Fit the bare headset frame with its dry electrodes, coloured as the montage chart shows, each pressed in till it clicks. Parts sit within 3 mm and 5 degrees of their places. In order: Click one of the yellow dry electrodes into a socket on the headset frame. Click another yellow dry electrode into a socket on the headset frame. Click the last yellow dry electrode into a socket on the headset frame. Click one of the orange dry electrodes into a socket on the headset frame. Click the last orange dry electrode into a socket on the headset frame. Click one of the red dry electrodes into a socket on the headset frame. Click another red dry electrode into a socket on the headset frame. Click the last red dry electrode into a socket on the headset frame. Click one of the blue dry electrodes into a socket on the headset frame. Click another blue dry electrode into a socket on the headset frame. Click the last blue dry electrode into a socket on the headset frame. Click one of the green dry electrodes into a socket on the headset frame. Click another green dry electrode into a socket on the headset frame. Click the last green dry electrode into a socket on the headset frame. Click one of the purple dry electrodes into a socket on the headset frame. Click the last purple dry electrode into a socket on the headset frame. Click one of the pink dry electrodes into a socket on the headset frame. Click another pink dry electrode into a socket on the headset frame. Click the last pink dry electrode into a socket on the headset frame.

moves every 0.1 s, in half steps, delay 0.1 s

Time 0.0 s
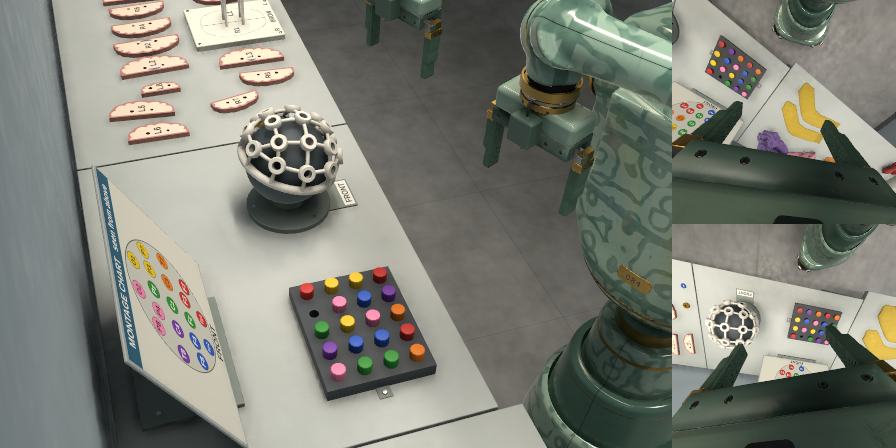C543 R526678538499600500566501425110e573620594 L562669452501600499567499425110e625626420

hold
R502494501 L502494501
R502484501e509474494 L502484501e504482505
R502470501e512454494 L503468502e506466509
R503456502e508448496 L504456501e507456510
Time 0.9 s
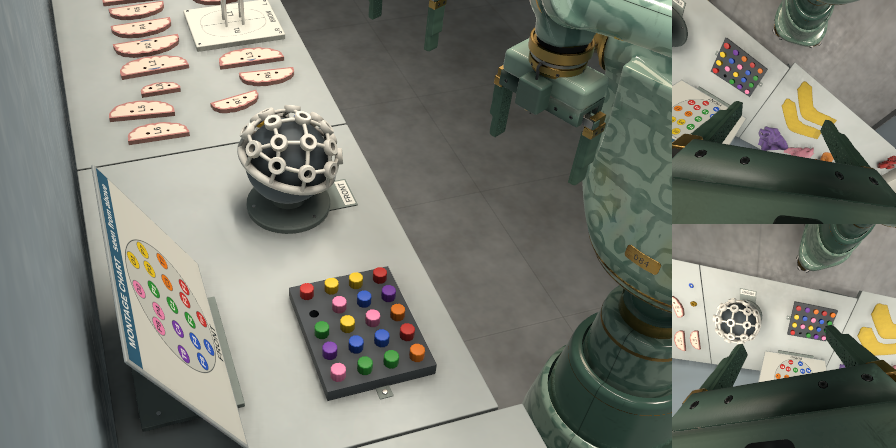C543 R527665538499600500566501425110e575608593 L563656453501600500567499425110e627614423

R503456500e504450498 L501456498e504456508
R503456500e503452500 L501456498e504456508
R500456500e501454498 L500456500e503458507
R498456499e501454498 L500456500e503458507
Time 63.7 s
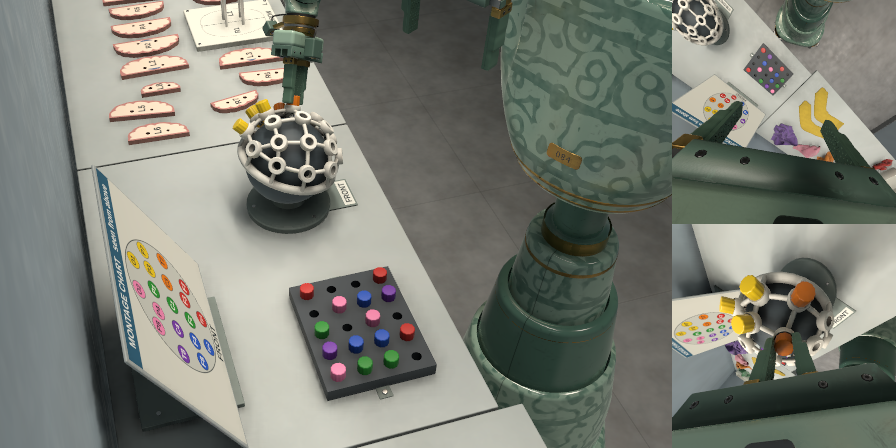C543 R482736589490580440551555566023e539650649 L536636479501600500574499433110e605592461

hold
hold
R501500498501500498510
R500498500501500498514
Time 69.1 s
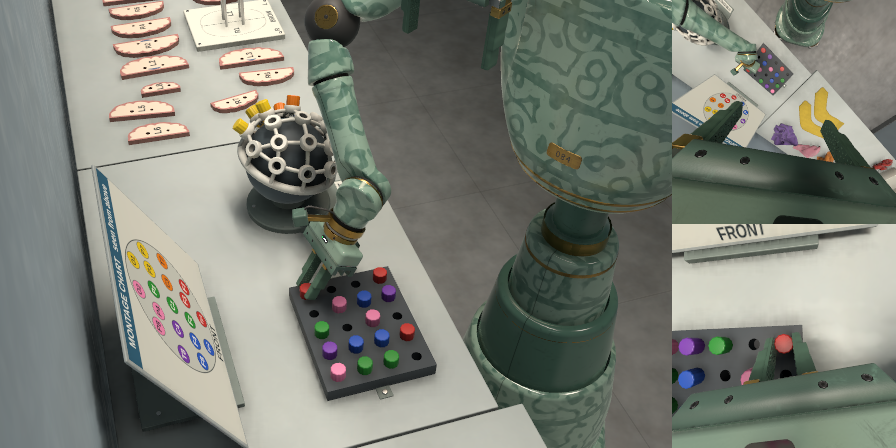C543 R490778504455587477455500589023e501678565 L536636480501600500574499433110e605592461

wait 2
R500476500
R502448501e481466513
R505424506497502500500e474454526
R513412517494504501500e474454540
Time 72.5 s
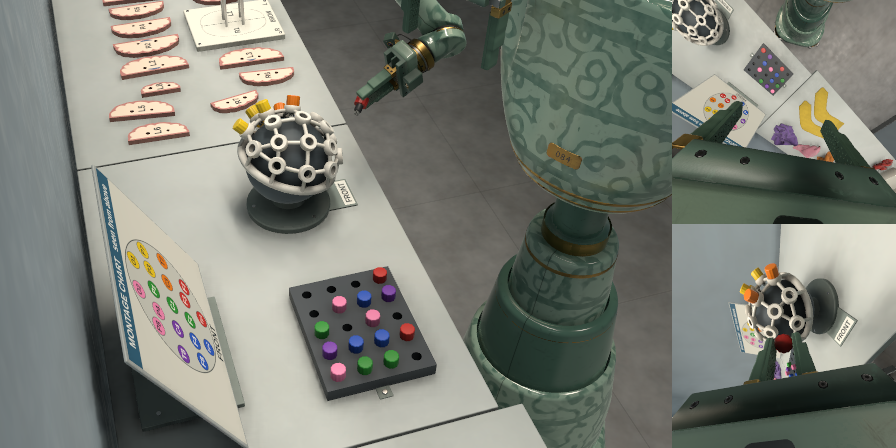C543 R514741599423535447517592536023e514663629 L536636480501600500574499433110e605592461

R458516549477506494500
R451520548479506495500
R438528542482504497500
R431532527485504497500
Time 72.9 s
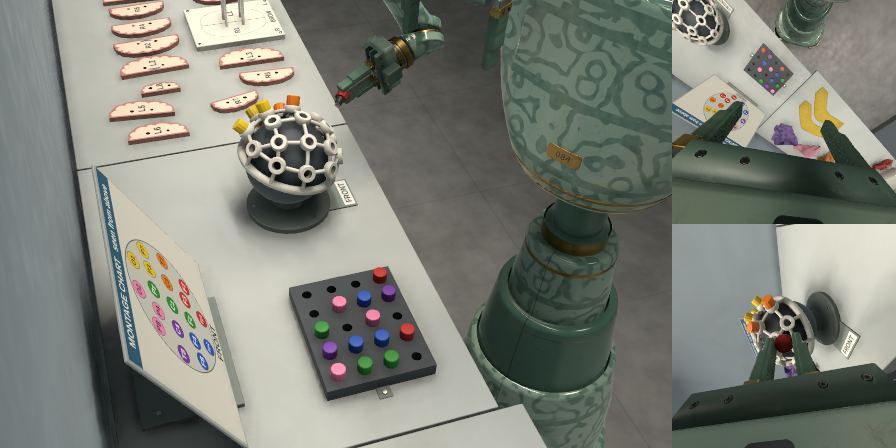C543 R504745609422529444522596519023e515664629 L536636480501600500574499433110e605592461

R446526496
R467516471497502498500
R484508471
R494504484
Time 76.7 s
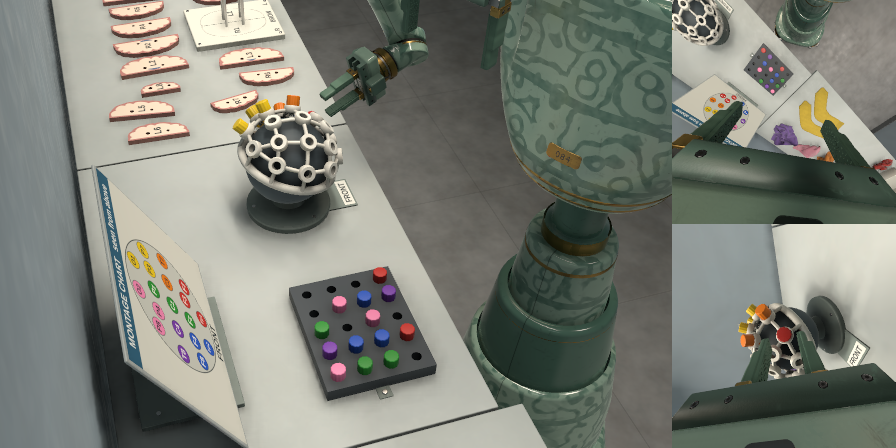C543 R500748606422530445524595519036e514666627 L536636480501600500574499433110e605592461

R549494459525496503500
R543496457524494500500
R539498456524494500500
R535500454524494500500
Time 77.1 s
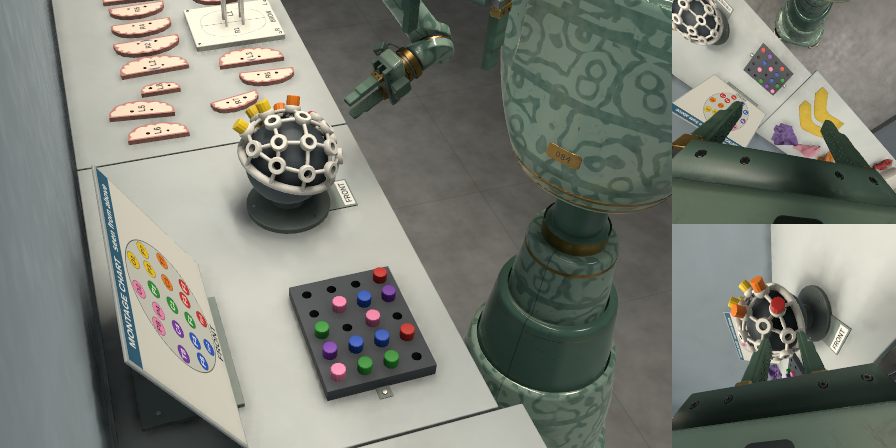C543 R511747598423539449522590537036e514665627 L536636480501600500574499433110e605592461

R534502453524492500500
R529502449524492500500
R526502447524492500500e491514481
R522504445524492500500e489518477
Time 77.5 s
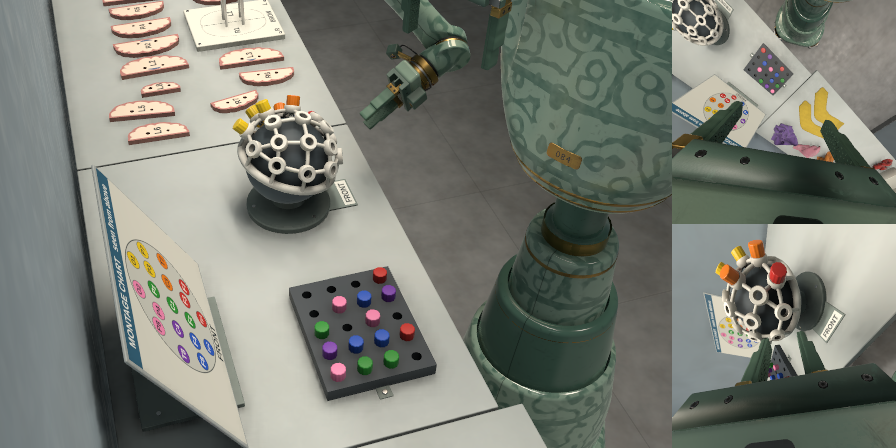C543 R518747588425548454520582554036e513666626 L537636480501600500574499433110e605592461

R519506442526490499500
R516506440527490497500
R511508437527490497500
R505510435528488498500
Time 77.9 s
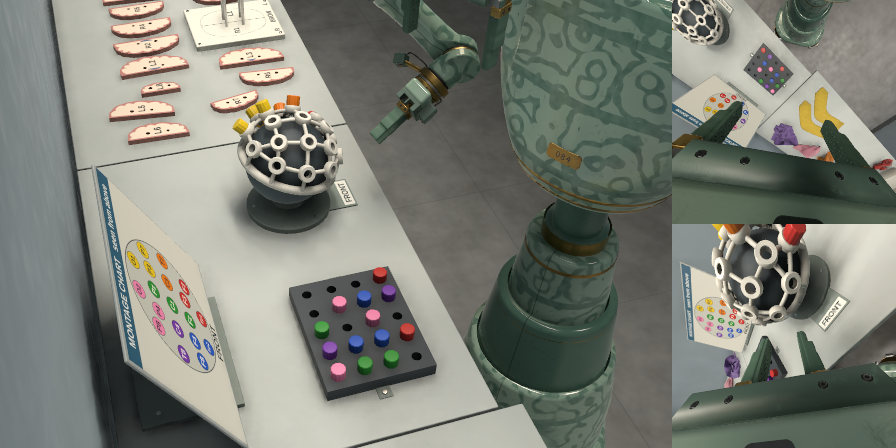C543 R522748575429557460516570570036e511670621 L536636480501600500574499433110e605592461

R503512431528488498500
R502514428530488497500
R502514428531486495500e485528445
R502514428531486495500
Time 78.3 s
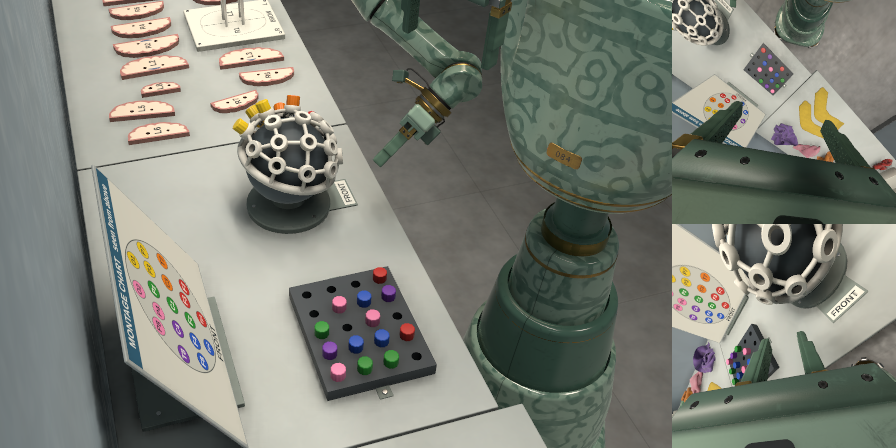C543 R523751560433567468511552585036e509676613 L536636480501600500574499433110e605592461

R502516428531486495500
R501516430529484494500
R500516428527484493500
R501518427529484491500
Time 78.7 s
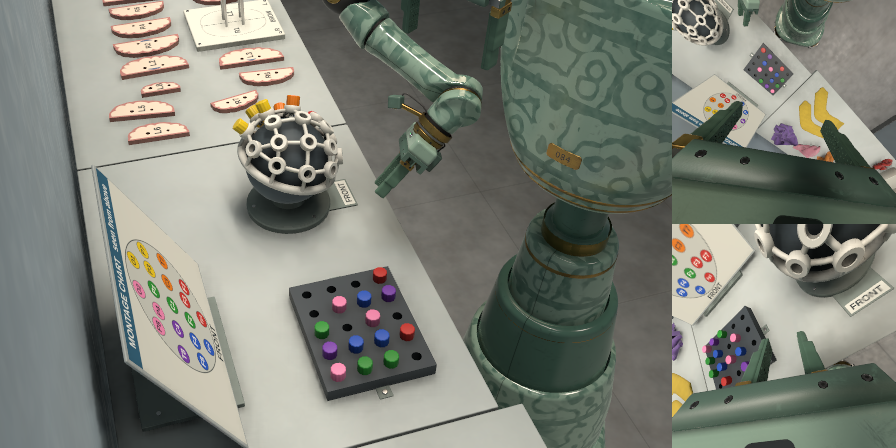C543 R523755545439576477503531595036e506682599 L536636480501600500574499433110e605592461

R501520422531484490500e493514417
R502522418530484489500e496512409
R501526412524486490500
R500532417519490491500
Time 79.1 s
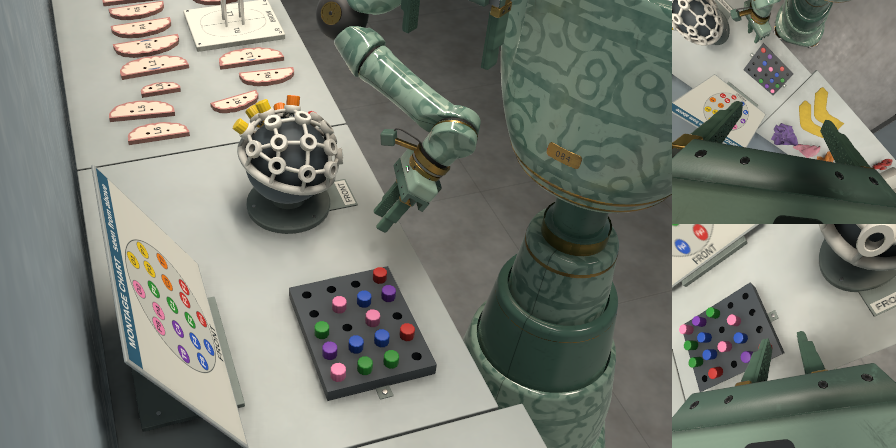C543 R523759528446584488492509599036e505686582 L536636480501600500574499433110e605592461

R501538444511494495500
R501542474504498498500
R501532491
R503518500
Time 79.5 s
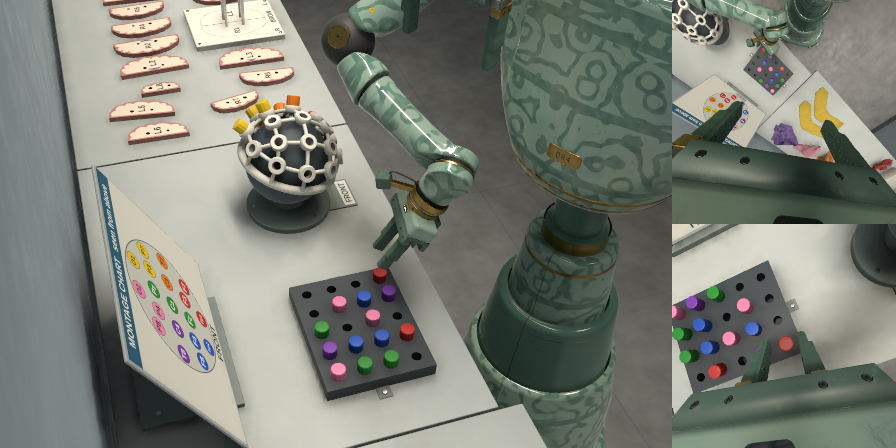C543 R523768515450587494488500599036e508689569 L536636479501600500574499433110e605592461

hold
hold
hold
R499500502
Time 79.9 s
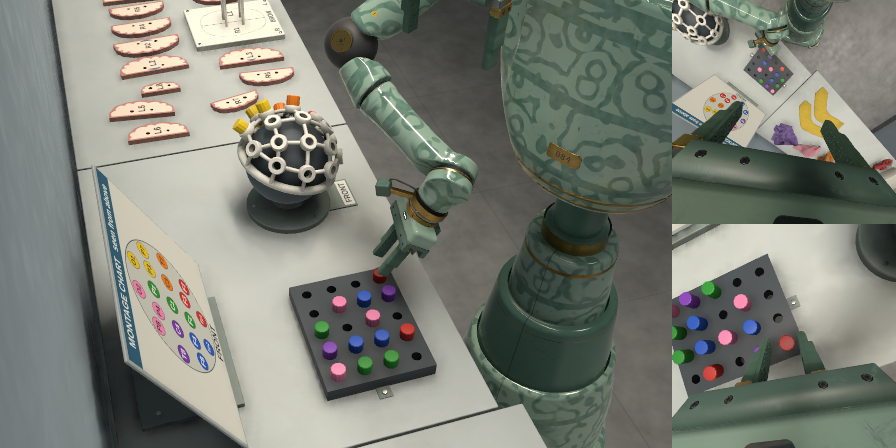C543 R523770514450587494488500599036e509690568 L536636479501600500574499433110e605592461

hold
hold
hold
R500510500
R500522500
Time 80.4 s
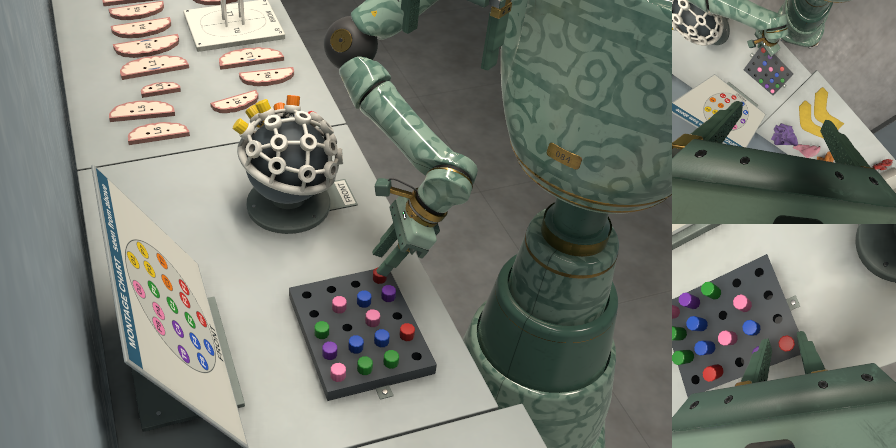C543 R523770515450587494488500599036e509690568 L536636480501600500574499433110e605592461

R502528501
R500530503
R500524503
R500514500
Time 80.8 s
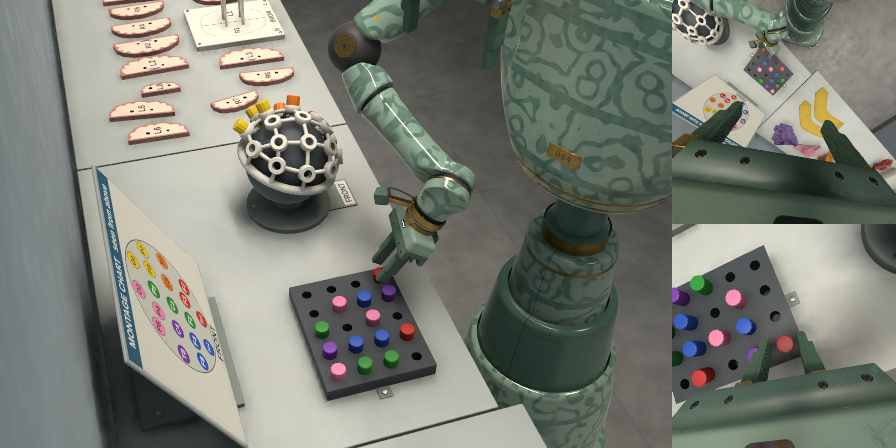C543 R523776515450587494488500599036e511692567 L536636480501600500574499433110e605592461

hold
hold
R502500501500500500475
hold
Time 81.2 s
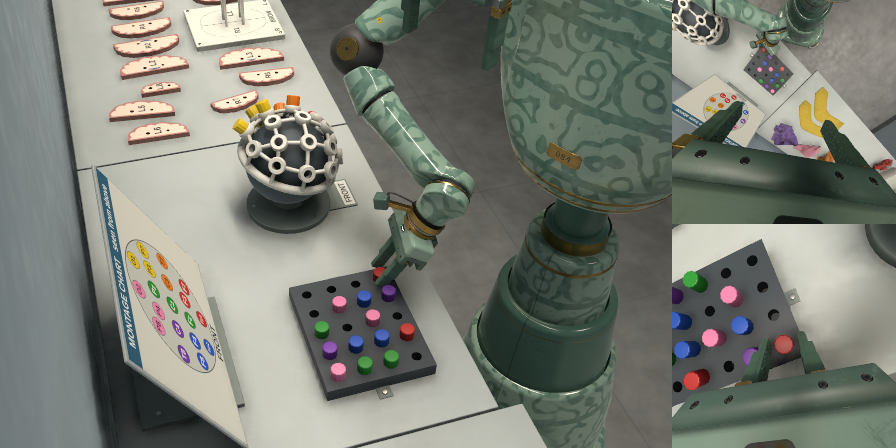C543 R523778515450587494488500599036e512693567 L536636480501600500574499433110e605592461

hold
hold
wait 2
R500476500
R500448500
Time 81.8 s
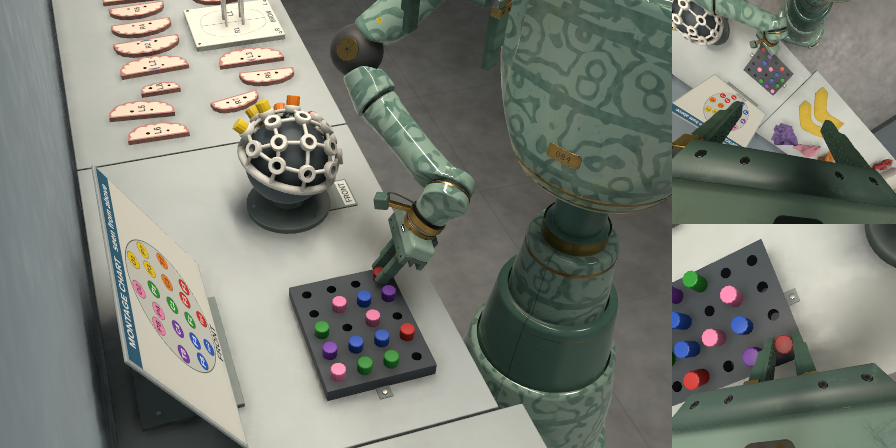C543 R523777515450587494488500599023e512693567 L536636480501600500574499433110e605592461

R500422507499500502500e473472517
R501408523495502507500e472470529
R502416553487506511500
R501434582481510516500
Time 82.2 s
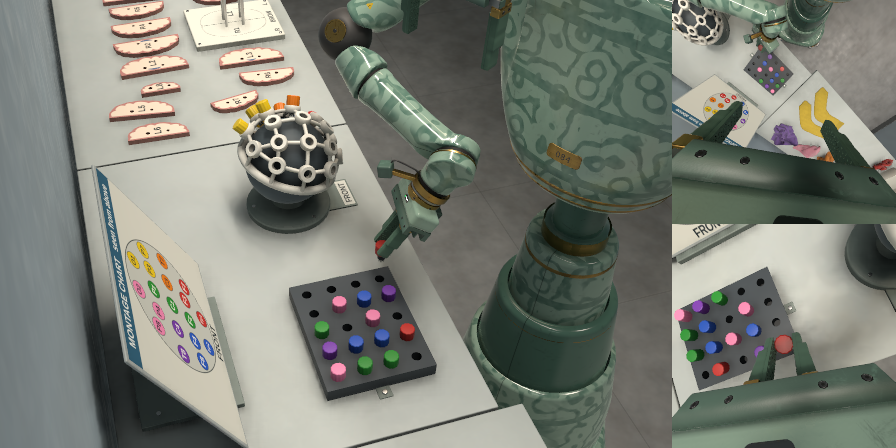C543 R523760518448585491489503599023e507688571 L536636479501600500574499433110e605592461

R500446596476512520500
R501448599472512522500
R501450599472512522500
R500454596473512520500
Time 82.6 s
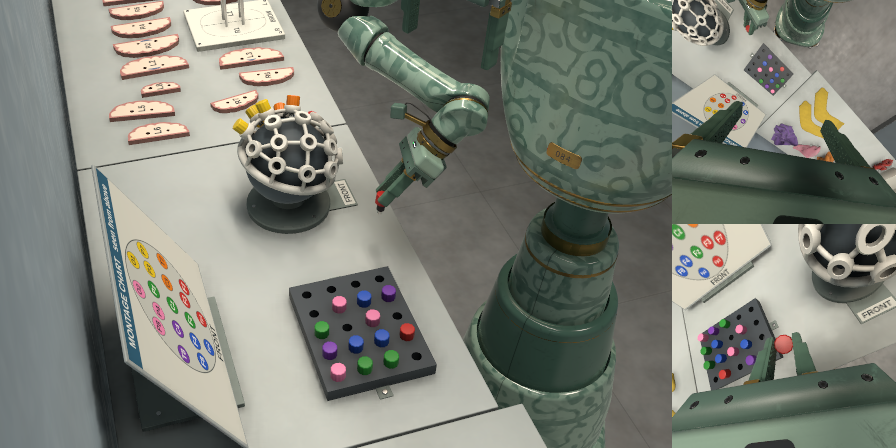C543 R523749539436575481495521598023e506685591 L536636480501600500574499433110e605592461

R500456593472510519500
R501458592472510519500
R500460593473512517500e514466566
R496462595471510516500
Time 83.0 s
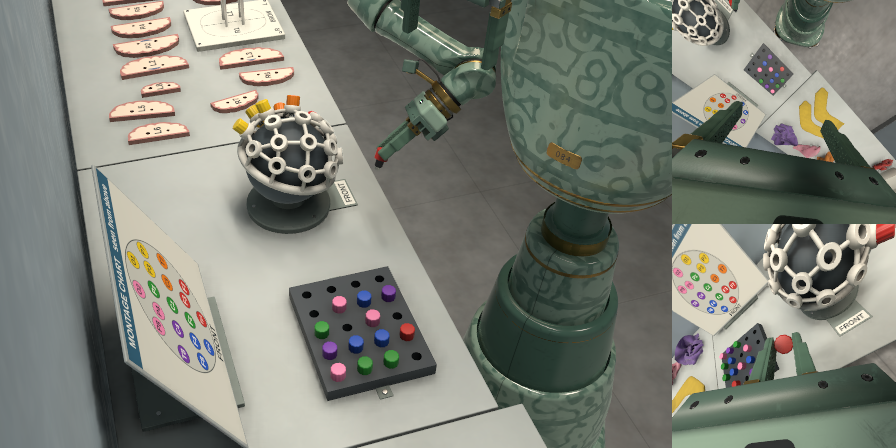C543 R523739558425561472498540592023e509679609 L536636480501600500574499433110e605592461

R489468595471510516500
R483474593473510517500
R474480587474508516500
R467486580475506514500
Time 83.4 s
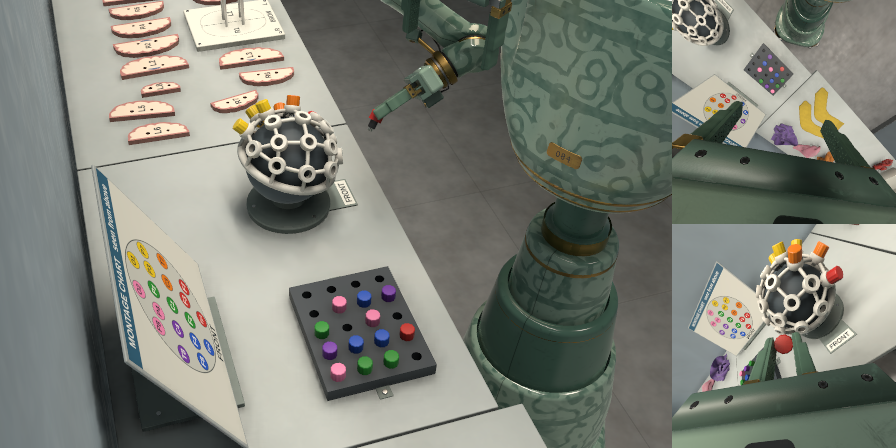C543 R521733579417545466498558581023e512670622 L537636480501600500574499433110e605592461

R462492574476506513500
R458498569477506511500
R446508565480506508500
R436516555484506506500
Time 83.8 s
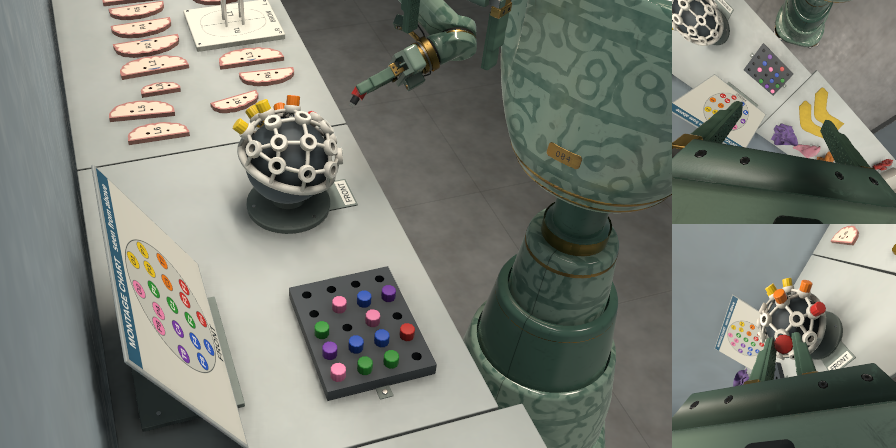C543 R512732594413531462495572570023e513662627 L537636480501600500574499433110e605592461

R444522524489504505500
R459526488e492514484
R476520478
R489510485
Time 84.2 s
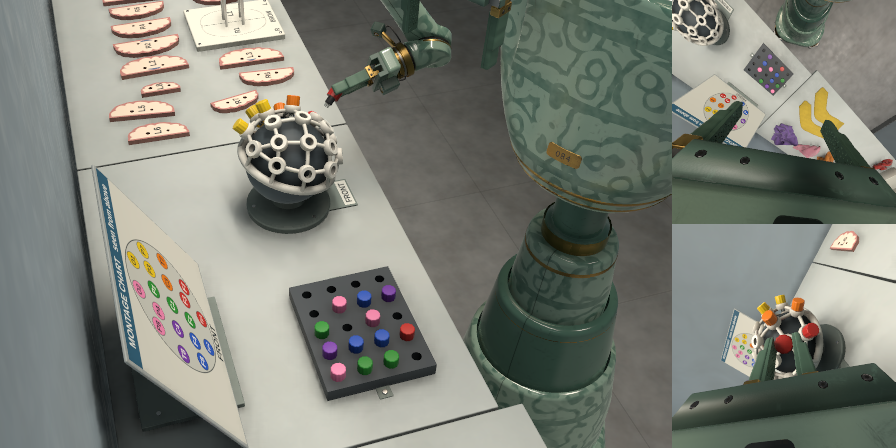C543 R501737597411526462494576565023e512661627 L536636480501600500574499433110e605592461

R498504496
hold
hold
hold
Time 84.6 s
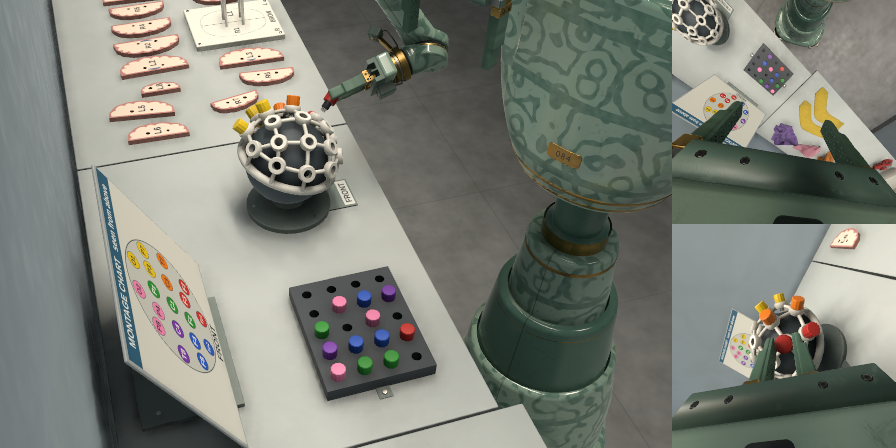C543 R500738597411526463495576565023e512662626 L536636480501600500574499433110e605592461

hold
R495502494
R488508489
R486512485
R485514480
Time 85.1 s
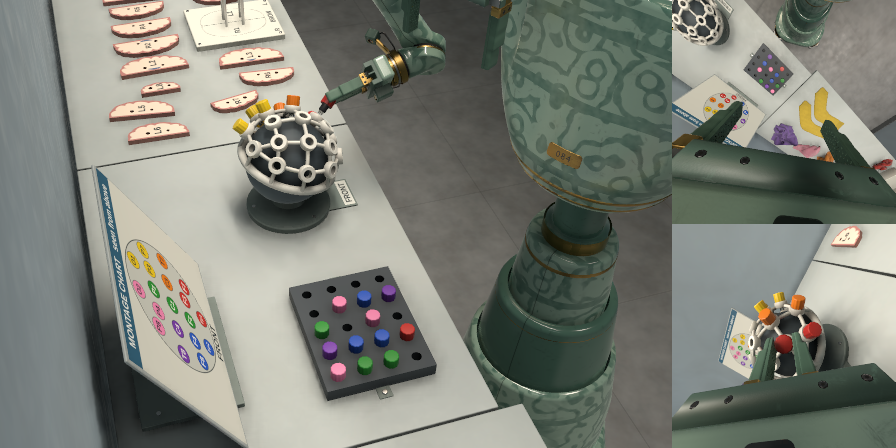C543 R498739595411526463495576565023e511663625 L537636480501600500574499433110e605592461

R483516478
R483516478
R485516480
R487512481
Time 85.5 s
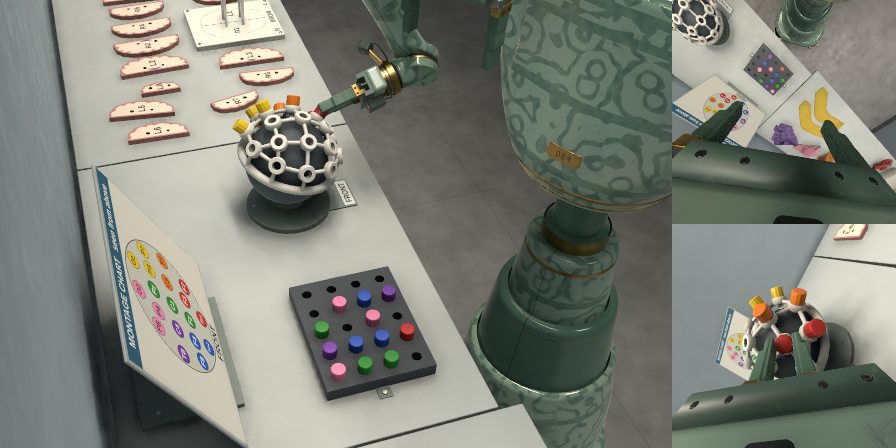C543 R495742591411526463495576565023e511665623 L537636480501600500574499433110e605592461

R487514483
R489512485
R496508492
R501502498
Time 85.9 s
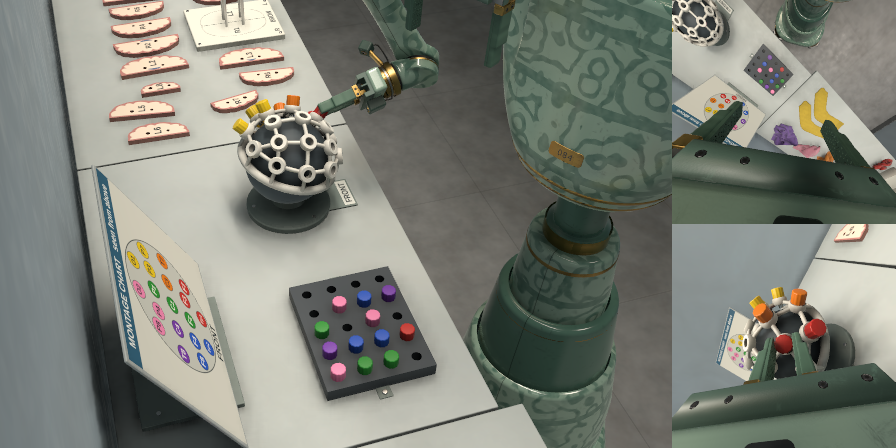C543 R495742591410525463494576565023e511666623 L537636480500600499574499433110e605592461

R501500498
hold
R500500497
hold
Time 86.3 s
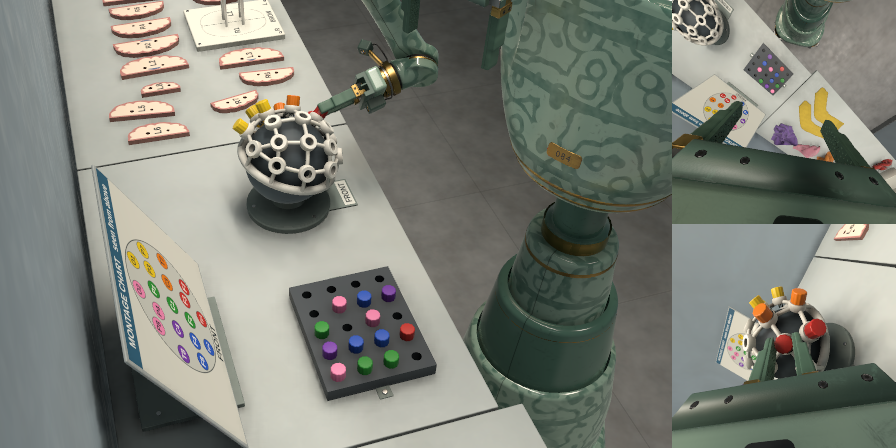C543 R495742591411525463494576565023e511665623 L537636480501600500574499433110e605592461

R500500500500500500500
hold
hold
hold
R500500500500500500514
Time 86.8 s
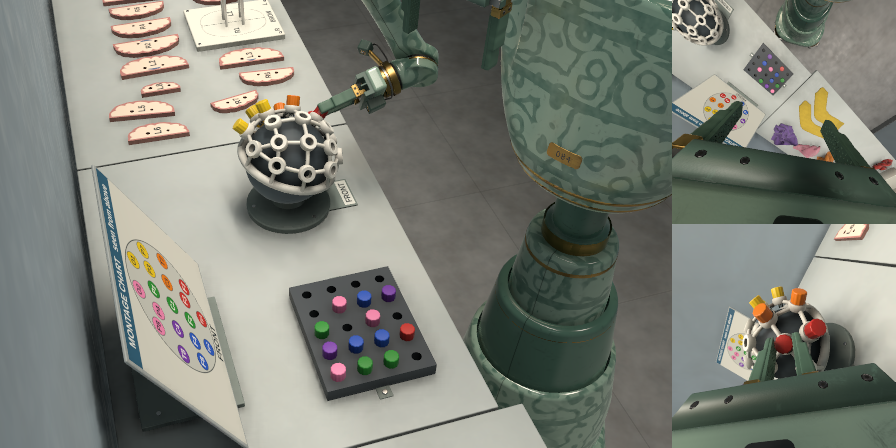C543 R495742591411525463494576565023e511665623 L537636479501600500574499433110e605592461

hold
hold
hold
R502498501
R513488512501500498500
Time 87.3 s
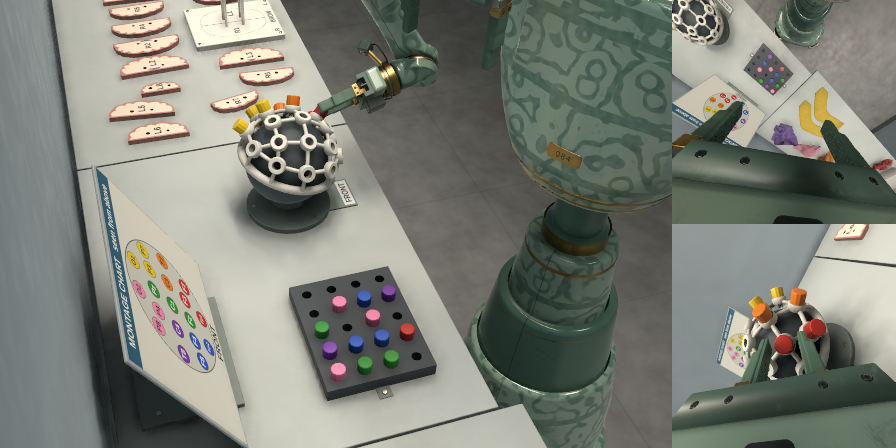C543 R495742591411525463494576565037e511665623 L536636480501600500574499433110e605592461

R527476527
R549466520502498494500
R568460502504498488500
R568470467504498481500
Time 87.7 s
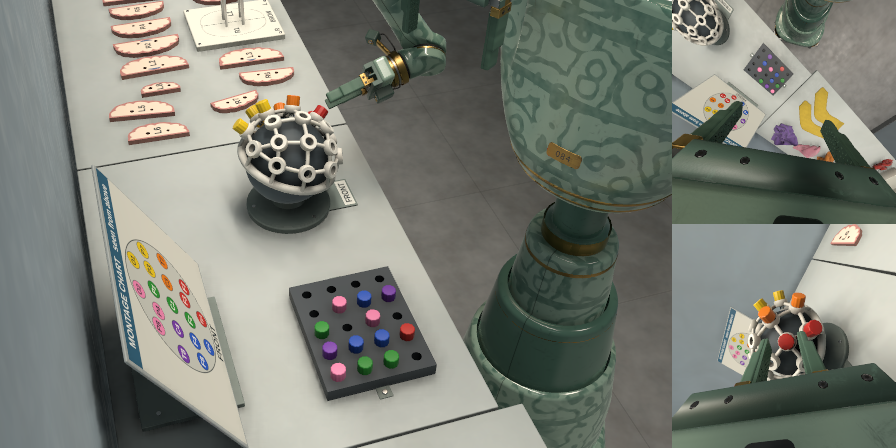C543 R501738595412528462496575565037e512662626 L536636480501600500574499433110e605592461

R557486437506498475500
R545500419508496469500
R538506416507496466500
R530512413507496463500
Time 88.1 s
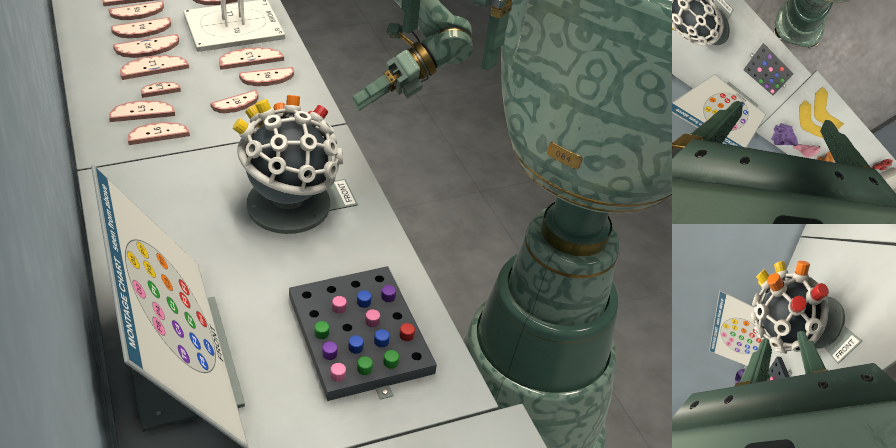C543 R513734584419545463509572569037e511659626 L537636480501600500574499433110e605592461

R525518410506498460500
R520520411507498463500e480512469
R517518414506498465500e478514462
R517518421504500466500
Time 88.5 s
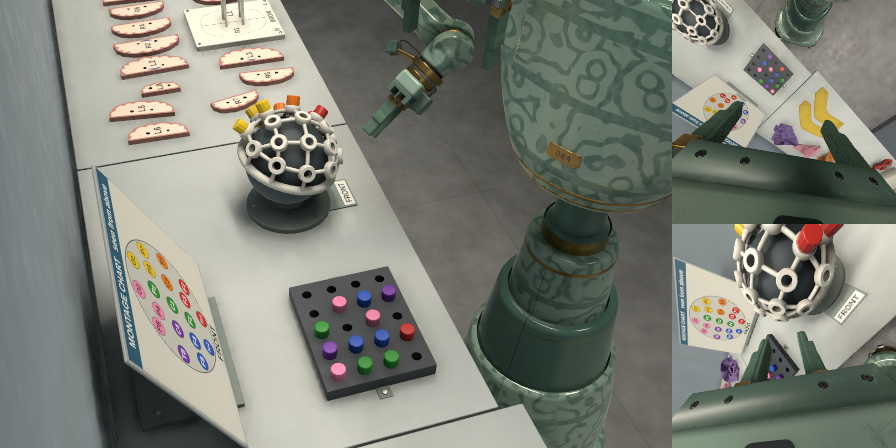C543 R519738565435568466527563573037e508661622 L537636480501600500574499433110e605592461

R516518426505502469500
R516518430504502471500
R514518432503502472500
R514520429504504471500
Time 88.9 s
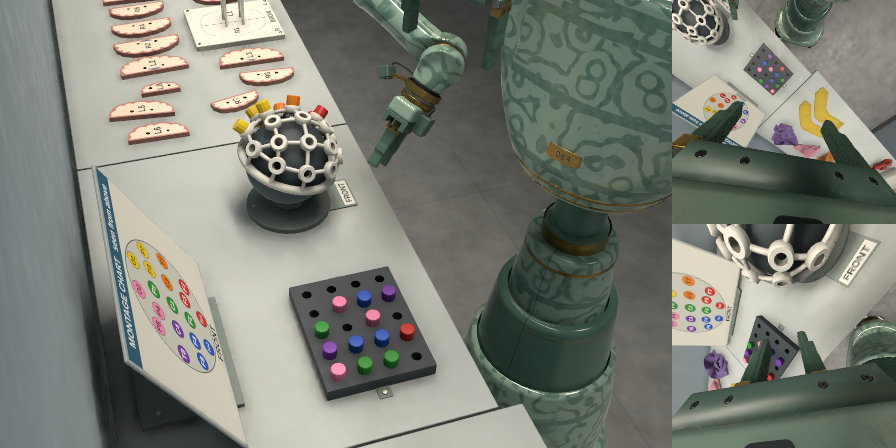C543 R522742548452582469542552574037e503665613 L537636480501600500574499433110e605592461

R515522424505506469500
R517522418503506468500
R518524412504508466500
R518528410506510465500e487516419
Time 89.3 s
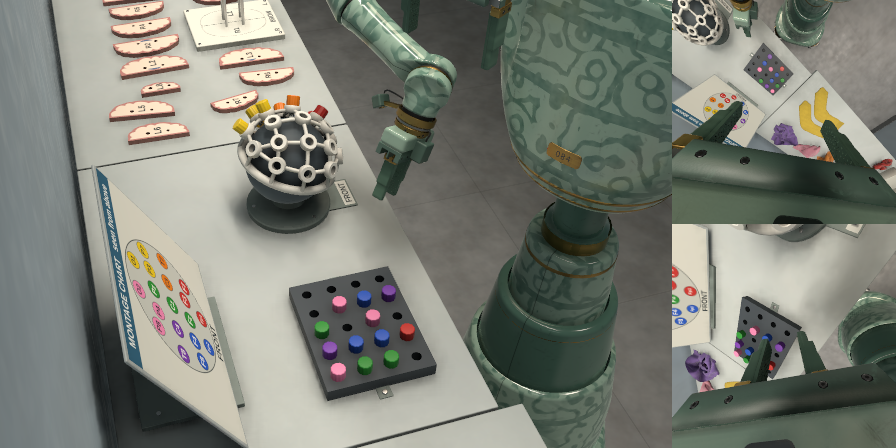C543 R525747532471592473555539574037e500670600 L536636480501600500574499433110e605592461

R520530406504510463500e492516415
R521530402503512465500
R519530401504514466500
R518530402503514468500
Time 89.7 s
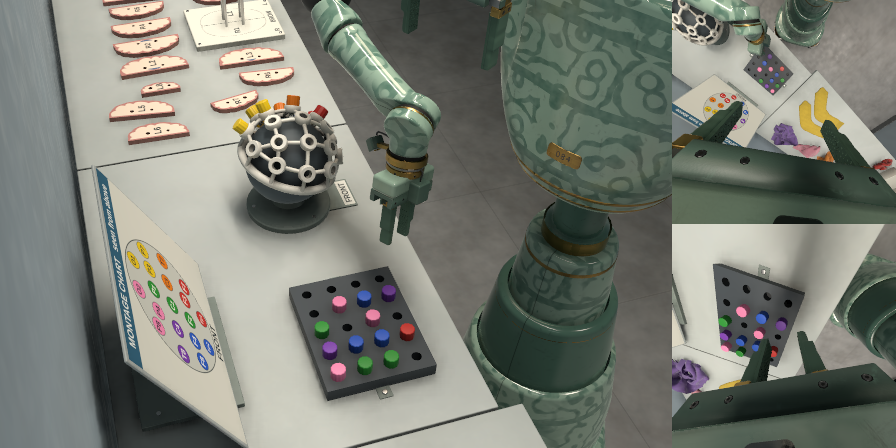C543 R529754511494597477569521569037e498674582 L536636480501600500574499433110e605592461

R519532405503514472500
R517536411502512480500
R515538420500508486500
R511542444500504493500
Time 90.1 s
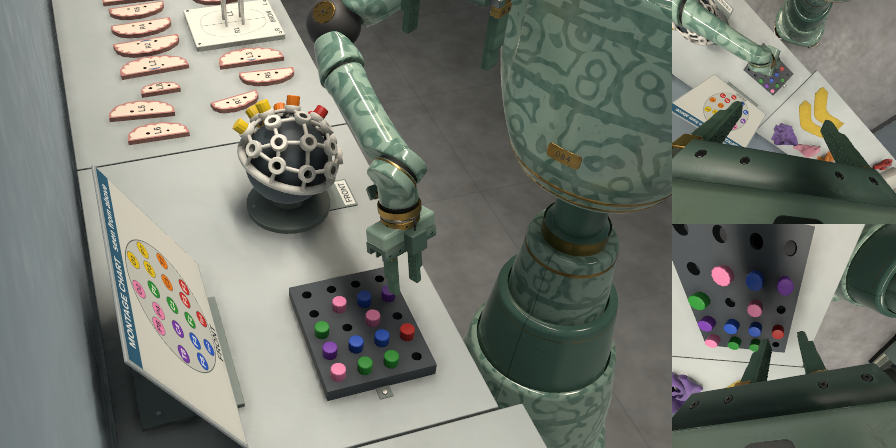C543 R532761490512597480578503562037e502680564 L536636480501600500574499433110e605592461

R506546475500502497500
R502538494
R500524503
hold
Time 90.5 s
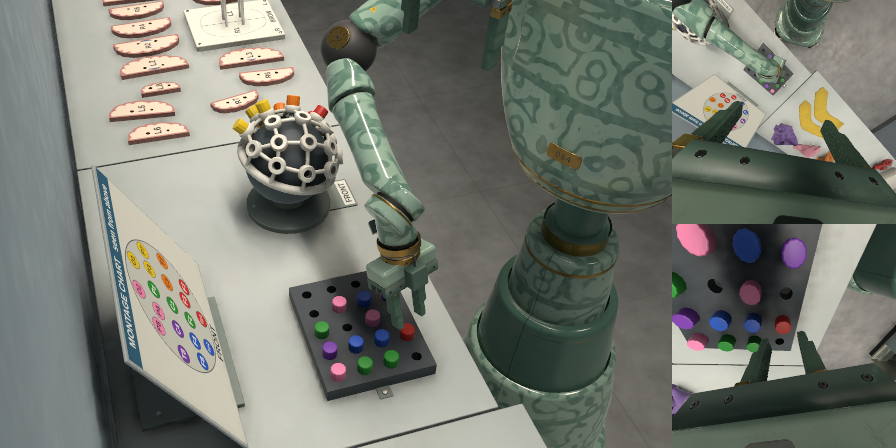C543 R534770481516596479580500561037e508685556 L537636479501600500574499433110e605592461

hold
R499500502
hold
hold
R502518501
